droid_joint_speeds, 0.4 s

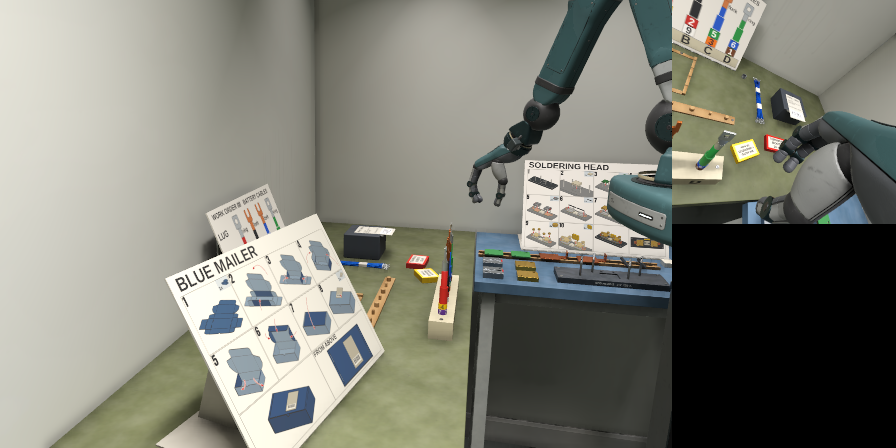R joints 48 12 145 -14 0, 334 -282 1063, 0 0 -100, 67 -74 0, 40, tips 15 19 124, 24 75 125, 6 74 126. Torso joints 778. Base. Camera 657 1064 1339, 3 -97 -25, -100 -3 0

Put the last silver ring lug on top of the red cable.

done
